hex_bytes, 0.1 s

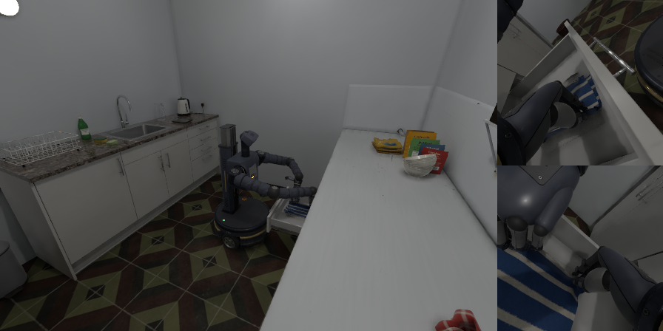R 501 1061 1548, 2 100 -1, 41 0 91, 0, tips 15 40 125, 23 53 126, 2 52 128, -12 47 121, -28 49 109. L 364 1062 1611, 2 100 -1, 41 0 91, 0, tips 15 -39 125, 22 -52 126, 3 -52 126, -13 -48 122, -28 -49 109. Base. Camera 1525, -1 41 91, 100 1 0

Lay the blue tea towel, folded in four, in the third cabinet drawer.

808832832800800800FFF8008008008008008008008008008008008008008008007F78318347F0816802FFF800800800800800800800800800800800800800800800800800800
